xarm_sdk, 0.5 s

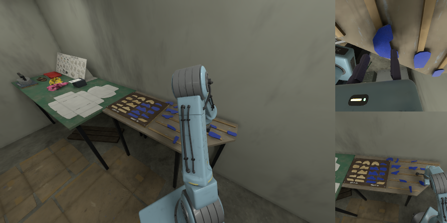R 355 -263 46, -1 0 -100, 53 -85 0, 51. Head -26 38. Camera 18 147 620, 71 -35 -62, -44 -90 0
arm.set_servo_cartesian([355.5, -263.0, 46.5, -179.8, 0.2, 32.3])
arm.set_gripper_position(597)
head.move(-26.1, 38.0)

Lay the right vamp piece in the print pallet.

arm.set_servo_cartesian([355.1, -264.0, 28.0, -179.8, 0.2, 32.3])
